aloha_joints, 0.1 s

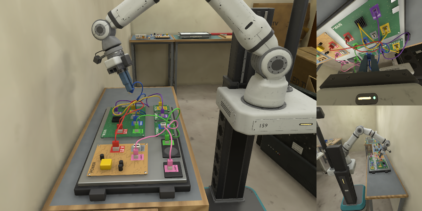R joints 96 39 86 10 79 12, 49 -517 178, 22 38 -90, -92 39 -6, 9. Torso joints 551. Base. Camera 873 -448 468, -91 4 -41, 5 100 -1
[1.668, 0.675, 1.504, 0.182, 1.382, 0.216, 0.08, 0.551, 0.000, 0.000, 0.000]

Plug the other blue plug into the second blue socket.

[1.595, 0.727, 1.484, 0.108, 1.548, 0.108, 0.00, 0.551, 0.000, 0.000, 0.000]
